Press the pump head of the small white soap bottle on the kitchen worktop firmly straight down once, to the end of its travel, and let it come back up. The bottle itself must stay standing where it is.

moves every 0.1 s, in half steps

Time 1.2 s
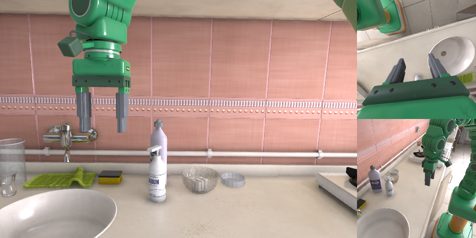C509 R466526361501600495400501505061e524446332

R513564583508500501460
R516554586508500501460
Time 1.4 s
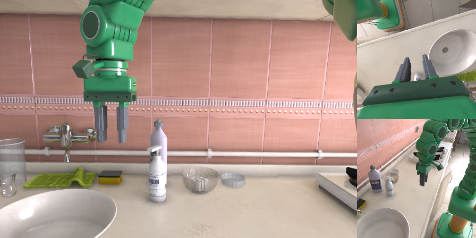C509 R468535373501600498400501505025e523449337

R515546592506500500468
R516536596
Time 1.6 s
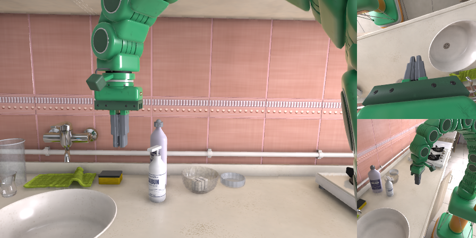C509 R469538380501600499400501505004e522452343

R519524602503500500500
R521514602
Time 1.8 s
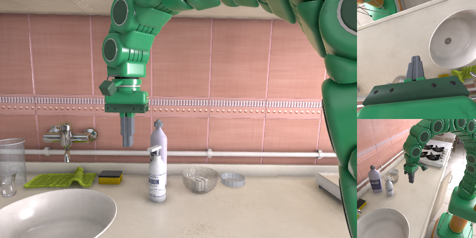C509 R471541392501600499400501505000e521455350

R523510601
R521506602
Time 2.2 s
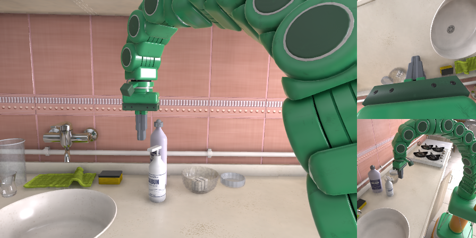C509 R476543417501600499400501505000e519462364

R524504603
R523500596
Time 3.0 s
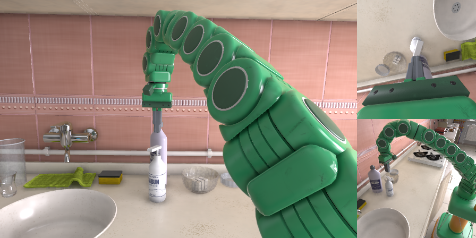C509 R484544446500600499400500505000e512477385

hold
hold
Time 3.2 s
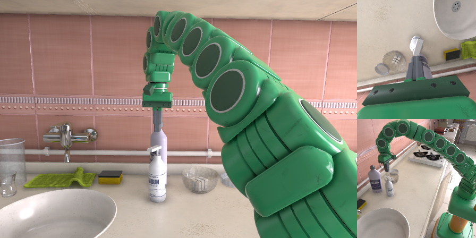C509 R484544447500600500400500505000e511478386

R500504500
R500518503
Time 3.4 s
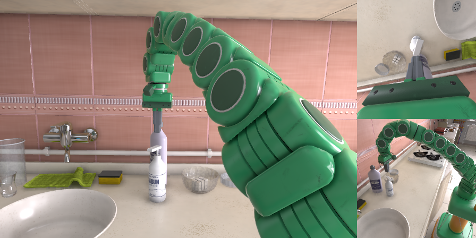C509 R484544447500600500400500505000e511478386

R500534506
R500546503
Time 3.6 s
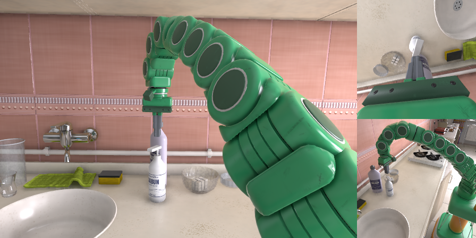C509 R484549448500600500400500505000e512479387

R500550500
R500540500
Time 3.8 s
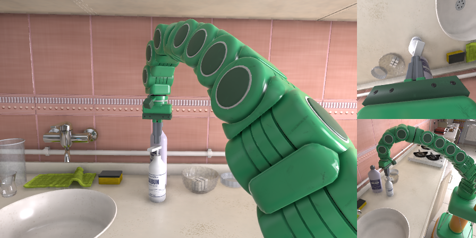C509 R484555448500600499400500505000e513481387

R501526502
R502522499
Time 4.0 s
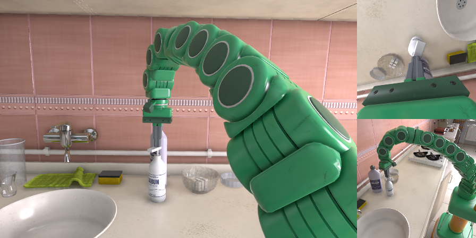C509 R484557448500600500400500505000e513482388

R499520498
R499522498
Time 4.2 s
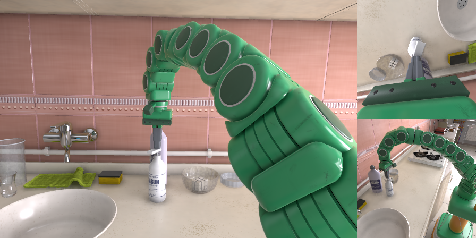C509 R484559448500600500400500505000e514482388

R502526499
R502528499
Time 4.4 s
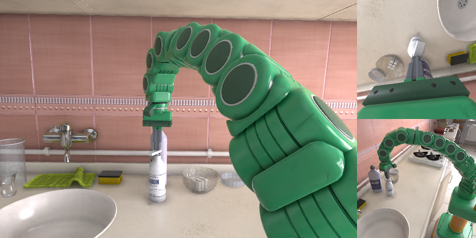C509 R484560448500600500400500505000e514482388

R500532497
R500538497
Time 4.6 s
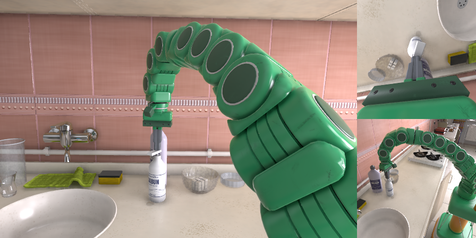C509 R484560448499600501400499505000e514482388

R500542497
hold
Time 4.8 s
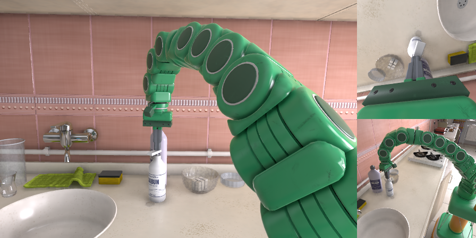C509 R484560448499600500400499505000e514482388

hold
R500530497
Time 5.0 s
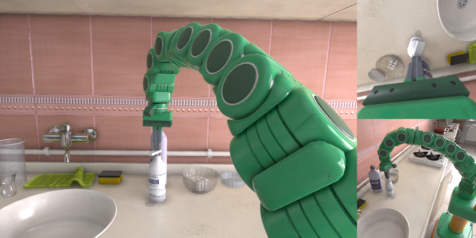C509 R484560448499600500400499505000e514482388

R500518497
R502500496
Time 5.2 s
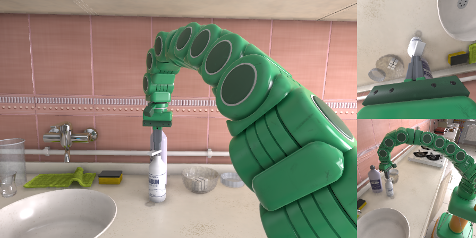C509 R484560448500600500400500505000e514482388

R502480496
R503462495
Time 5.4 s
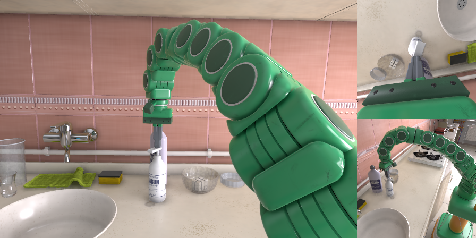C509 R484556448500600500400500505000e514481388

R504450492500500500540
R511448475500500500540
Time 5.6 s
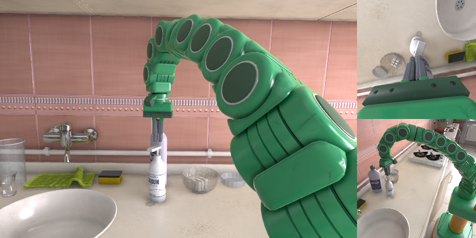C509 R485551447500600500400500505013e514479386

R520454459500500500540
R527468448499500498540
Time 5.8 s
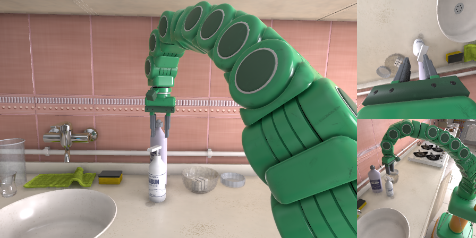C509 R487546441500600501400500505042e518473382

R532480442499500498540
R532486433500500500540
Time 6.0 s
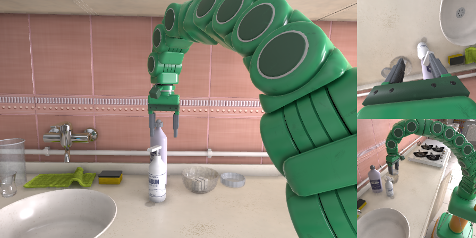C509 R490545436500600500400500505064e524468378

R534492432500500500530
R533496437e559476461
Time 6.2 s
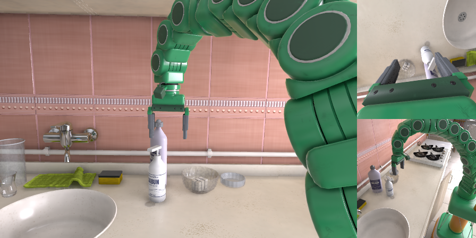C509 R495544427501600501400500505094e531464372

R524496451
R513500468
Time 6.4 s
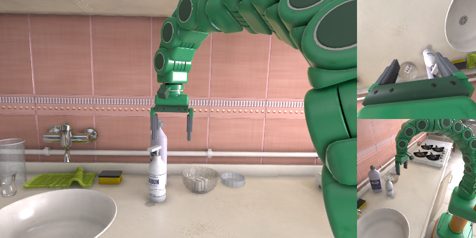C509 R497544422500600501400500505094e536462369

hold
R502498499
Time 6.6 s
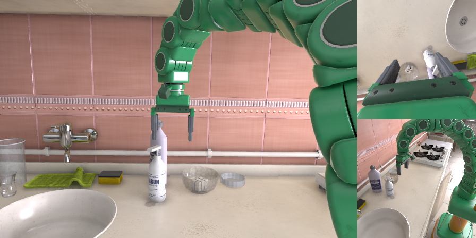C509 R497544421500600501400500505094e537462368

hold
hold
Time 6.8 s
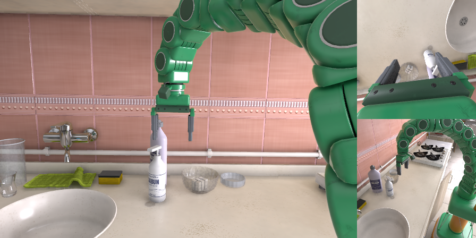C509 R498544421500600500400500505094e537462368

hold
hold
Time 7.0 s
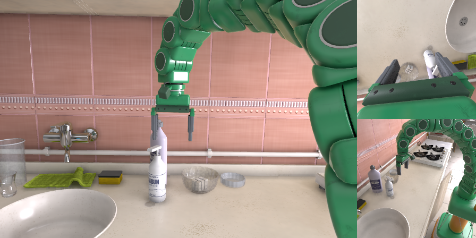C509 R498544421500600500400500505094e537462368

hold
hold
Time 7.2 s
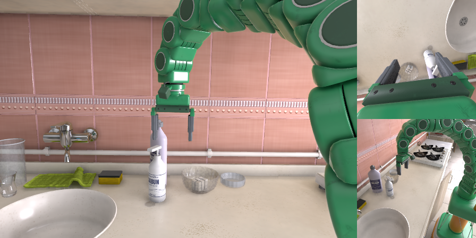C509 R497544421500600500400500505094e537462368

hold
hold
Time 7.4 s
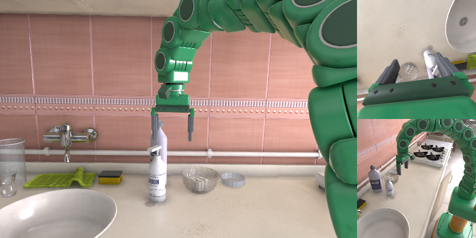C509 R497544421500600500400500505094e537462368

hold
hold
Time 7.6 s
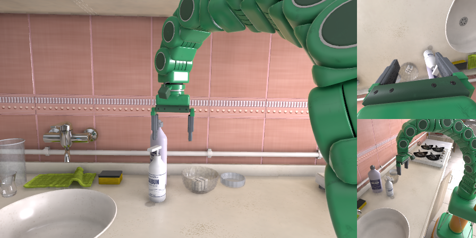C509 R497544421500600500400500505094e537462368

hold
hold
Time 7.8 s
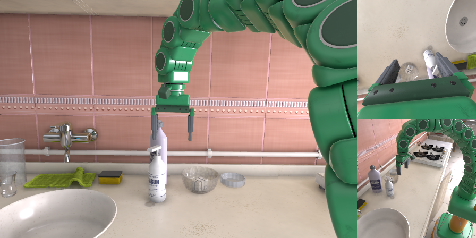C509 R497544421500600500400500505094e537462368

hold
hold
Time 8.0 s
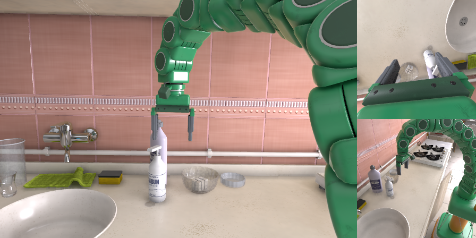C509 R497544421500600500400500505094e537462368

done
